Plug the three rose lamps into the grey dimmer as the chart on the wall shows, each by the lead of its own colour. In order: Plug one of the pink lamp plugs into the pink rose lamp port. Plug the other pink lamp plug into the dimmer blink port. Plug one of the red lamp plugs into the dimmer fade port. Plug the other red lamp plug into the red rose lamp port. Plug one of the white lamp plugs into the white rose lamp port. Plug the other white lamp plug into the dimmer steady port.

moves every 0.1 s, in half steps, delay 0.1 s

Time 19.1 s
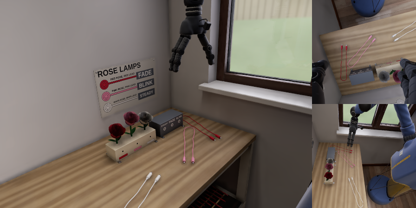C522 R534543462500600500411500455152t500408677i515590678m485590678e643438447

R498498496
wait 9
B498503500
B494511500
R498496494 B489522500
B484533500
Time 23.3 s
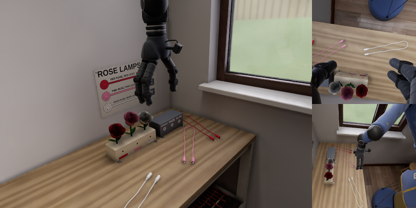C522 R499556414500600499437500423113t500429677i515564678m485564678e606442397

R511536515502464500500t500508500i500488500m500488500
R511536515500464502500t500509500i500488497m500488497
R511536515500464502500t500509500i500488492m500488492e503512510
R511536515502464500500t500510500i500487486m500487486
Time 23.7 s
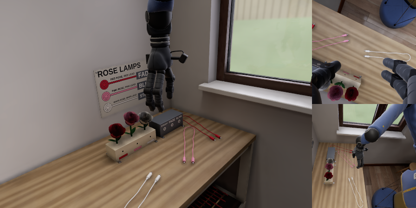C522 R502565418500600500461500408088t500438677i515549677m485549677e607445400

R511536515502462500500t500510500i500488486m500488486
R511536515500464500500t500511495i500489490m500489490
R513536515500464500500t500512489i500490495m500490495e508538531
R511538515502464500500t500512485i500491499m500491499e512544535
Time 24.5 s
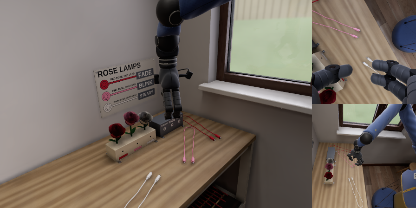C522 R507582426500600500517500401035t500467659i515524660m485524660e609455408

R513540517500466500500t500505500e503528518
R511538517502466500500t500503500e507534522
R511538515502464500500t500504499i500498499m500498499e512548531
R511538517502464500500t500503500i500501500m500501500e511544527
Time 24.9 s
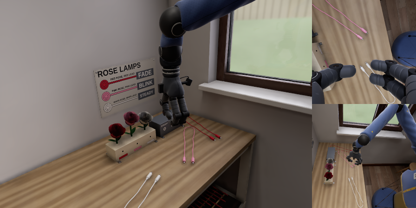C522 R510591430500600500543500410026t500473659i515522660m485522660e610462412

R513540517500466500500t500503499i500498499m500498499e509544525
R511540515500466500500t500501500i500501500m500501500e512550527
R511540515500466500500e509544523
R511540517502466500500t500500501
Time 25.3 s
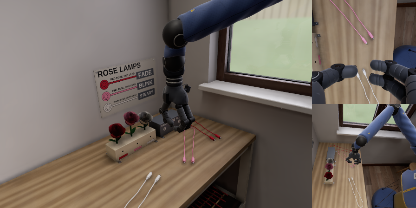C522 R513601434500600500566500424023t500476658i515521659m485521659e613471418

R511538515502466500500e507536516
R511540515500466500500e513550523
R513542517500466500500e509546521
R513542517500466500500
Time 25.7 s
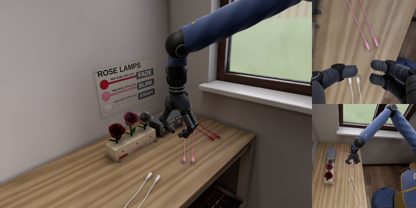C522 R515609437500600500581500442024t500476659i515522660m485522660e614479421

R511540515500468500500e505540516
R509542515500468500500e511554521
R511544515500468500500
R511546515500470500500
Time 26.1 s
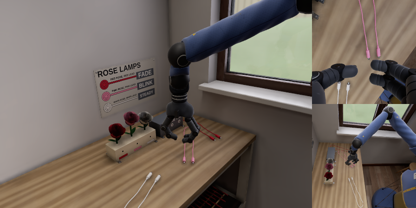C522 R518620442500600499594499467024t500476659i515522660m485522660e616488425

R509544515500478500500
R509546513500486500500e507548514
R507544510e513564519
R508538506
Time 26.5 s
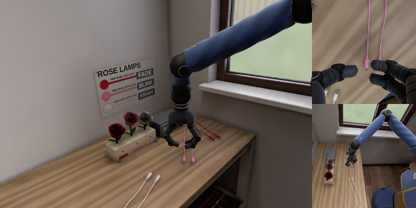C522 R521629445501600498599499483024t500476659i515522660m485522660e616495427

R502526502500500500500
R500516498
hold
hold
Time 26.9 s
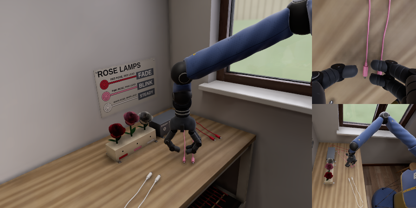C522 R522637447501600498599499485024t500476659i515522660m485522660e616502429

hold
R498498498
hold
R496496496
hold
